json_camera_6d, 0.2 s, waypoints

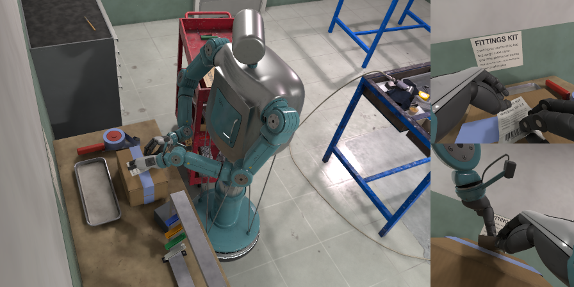R -301 64 1756, -57 80 -16, -46 -48 -75, 0, tips 15 43 124, 21 53 125, 5 52 125. L -356 96 1713, -59 21 78, 77 -16 62, 10, tips 15 -34 124, 22 -59 125, 4 -59 125. Base. Camera 1526, 11 -67 -73
{"right": {"position": [-0.301, 0.064, 1.756], "rotation": [0.676, 0.354, -0.646, -0.462, -0.480, -0.746], "gripper": 0.000, "thumb": [0.015, 0.043, 0.124], "index": [0.021, 0.053, 0.125], "middle": [0.005, 0.052, 0.125]}, "left": {"position": [-0.356, 0.096, 1.713], "rotation": [-0.250, -0.966, 0.068, 0.770, -0.156, 0.619], "gripper": 0.010, "thumb": [0.015, -0.034, 0.124], "index": [0.022, -0.059, 0.125], "middle": [0.004, -0.059, 0.125]}, "base": [0.000, 0.000, 0.000]}

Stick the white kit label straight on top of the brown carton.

{"right": {"position": [-0.300, 0.065, 1.755], "rotation": [0.660, 0.352, -0.664, -0.469, -0.498, -0.730], "gripper": 0.000, "thumb": [0.016, 0.049, 0.121], "index": [0.020, 0.049, 0.123], "middle": [0.004, 0.050, 0.124]}, "left": {"position": [-0.356, 0.096, 1.713], "rotation": [-0.250, -0.966, 0.068, 0.770, -0.156, 0.619], "gripper": 0.010, "thumb": [0.015, -0.034, 0.124], "index": [0.022, -0.059, 0.125], "middle": [0.004, -0.059, 0.125]}, "base": [0.000, 0.000, 0.000]}
